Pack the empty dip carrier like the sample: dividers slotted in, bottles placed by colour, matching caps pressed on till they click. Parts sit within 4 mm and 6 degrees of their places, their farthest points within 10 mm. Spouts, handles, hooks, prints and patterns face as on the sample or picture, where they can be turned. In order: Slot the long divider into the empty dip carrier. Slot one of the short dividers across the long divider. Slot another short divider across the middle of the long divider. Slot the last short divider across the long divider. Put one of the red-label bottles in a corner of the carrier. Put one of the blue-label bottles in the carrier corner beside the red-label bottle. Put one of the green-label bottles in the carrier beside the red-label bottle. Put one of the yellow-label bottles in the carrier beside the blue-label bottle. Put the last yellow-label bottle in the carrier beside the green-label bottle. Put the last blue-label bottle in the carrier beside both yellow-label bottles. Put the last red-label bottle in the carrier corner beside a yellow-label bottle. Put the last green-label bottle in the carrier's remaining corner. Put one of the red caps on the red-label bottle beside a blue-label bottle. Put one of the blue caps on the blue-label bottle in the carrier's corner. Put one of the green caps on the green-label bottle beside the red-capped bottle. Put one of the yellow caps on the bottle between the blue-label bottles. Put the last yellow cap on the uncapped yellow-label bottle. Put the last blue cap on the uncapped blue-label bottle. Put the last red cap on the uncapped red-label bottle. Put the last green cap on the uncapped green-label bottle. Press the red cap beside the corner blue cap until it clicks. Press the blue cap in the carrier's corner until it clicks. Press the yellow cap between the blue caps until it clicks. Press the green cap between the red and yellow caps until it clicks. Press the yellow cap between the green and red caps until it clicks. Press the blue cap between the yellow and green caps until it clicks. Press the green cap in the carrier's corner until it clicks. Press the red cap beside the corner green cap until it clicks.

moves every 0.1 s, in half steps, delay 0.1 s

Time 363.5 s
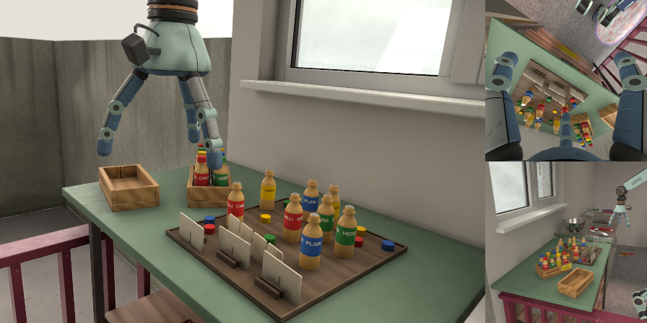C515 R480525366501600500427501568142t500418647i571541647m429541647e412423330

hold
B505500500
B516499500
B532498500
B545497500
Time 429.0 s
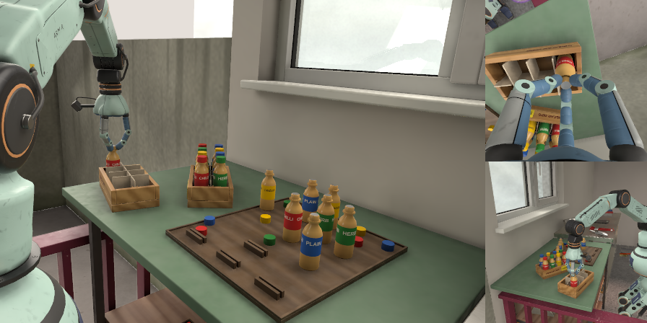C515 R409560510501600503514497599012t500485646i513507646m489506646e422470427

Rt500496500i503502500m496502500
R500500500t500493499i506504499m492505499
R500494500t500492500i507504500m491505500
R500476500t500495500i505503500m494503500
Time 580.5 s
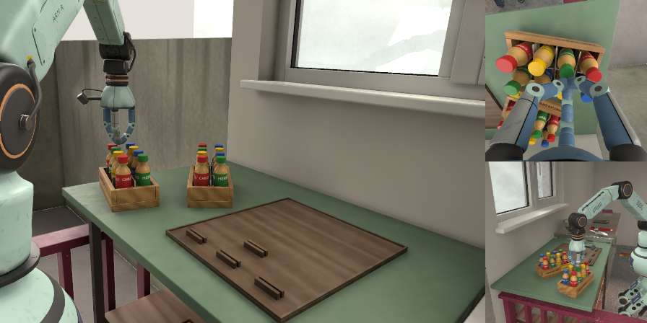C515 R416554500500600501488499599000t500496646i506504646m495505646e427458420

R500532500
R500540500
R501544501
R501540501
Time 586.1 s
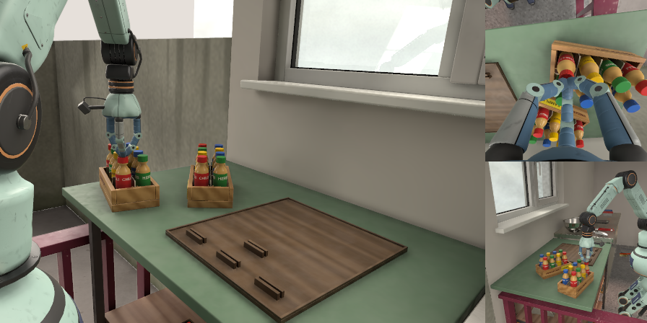C515 R427556478501600502487499599000t500497646i506504646m496505646e433444407

R500544500
hold
hold
R500510500t500517489i476485481m523484481
R500476500t500482507i508503504m491502504
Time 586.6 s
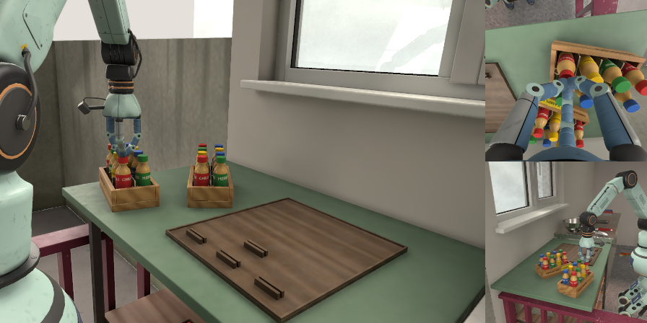C515 R427556478501600502487498599000t500497645i506504646m496505646e433444407

R500454503t500440507i545525508m455523508
R499440507t500429503i562536502m440533503
R497438524t500441496i555533498m446531499
R496438547t500469492i533519492m465520492
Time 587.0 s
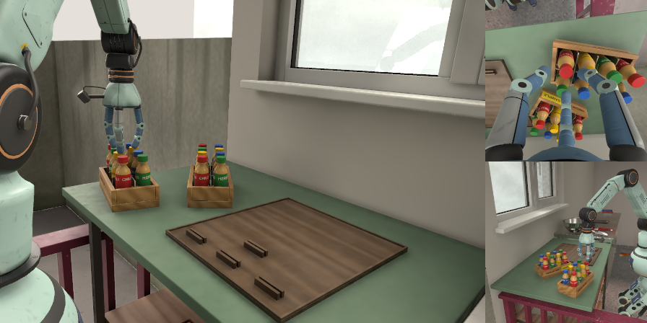C515 R427548478501600501487500599075t500449655i538522655m464521655e433442404

R493446568i514508494
R491456580
R493468568
R496478547
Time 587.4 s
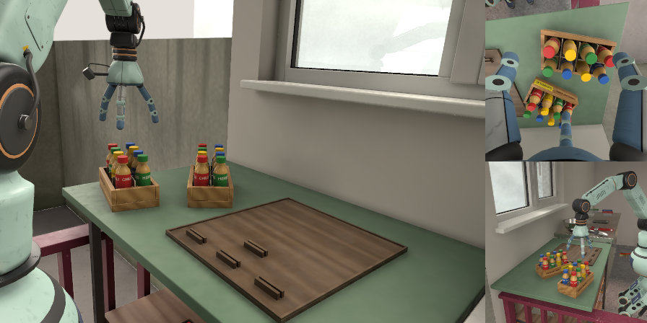C515 R426536491501600500487500599142t500418647i570540647m430540647e432446409

R497488524
hold
hold
hold
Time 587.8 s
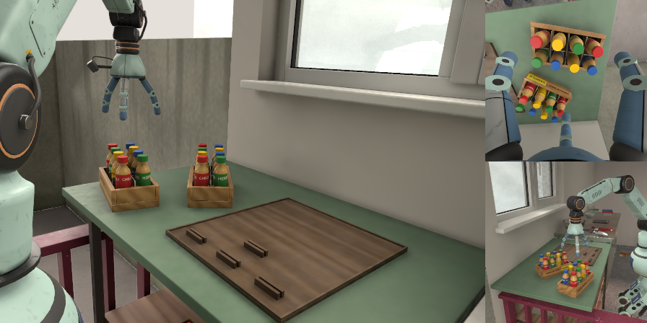C515 R425533498501600500488500599142t500417647i571541646m429541647e431451413

hold
hold
hold
hold
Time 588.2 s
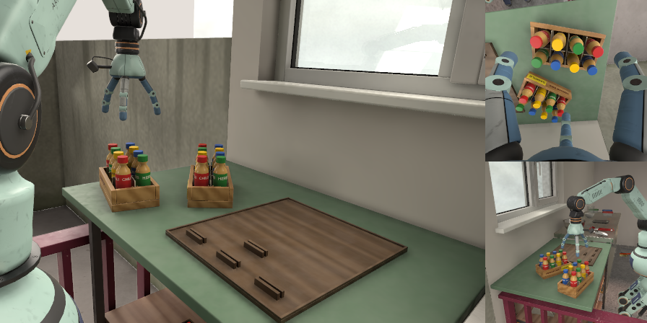C515 R425533498501600500488500599142t500417647i571541646m429541647e431450413

hold
hold
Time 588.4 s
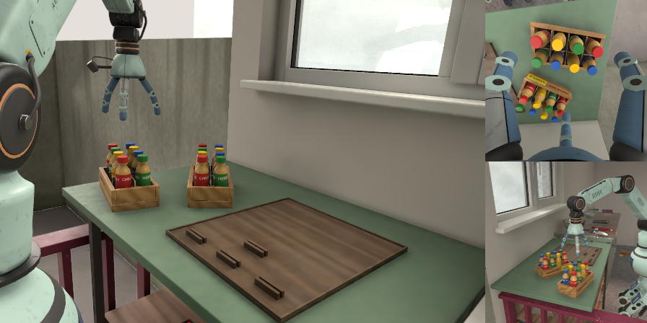C515 R425533498501600500488500599142t500417647i571541646m429541647e431450413

hold
hold
hold
hold
hold
hold
hold
hold
hold
hold
hold
hold
hold
hold
hold
hold
hold
hold
hold
hold
hold
hold
R501500501
done
